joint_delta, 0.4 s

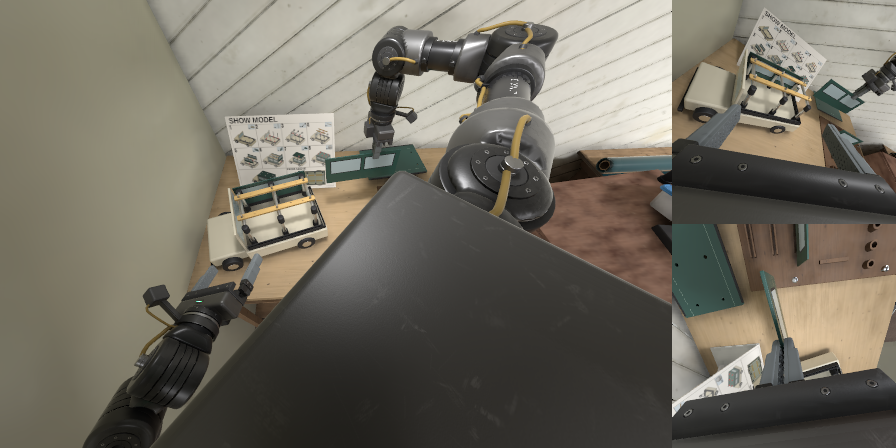R joints 93 85 -100 99 -84 0 55, 361 -609 275, -1 0 -100, -75 66 1, 3. L joints 21 19 -57 134 -22 -58 -113, 386 -68 317, 52 -77 -38, -68 -64 36, 110. Torso joints 926. Base. Head -52 57. Camera 93 -55 788, 33 -42 -84, -79 -62 0

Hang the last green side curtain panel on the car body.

R729442280570503543602497 L500501501500500502501500 B500500500 E500500
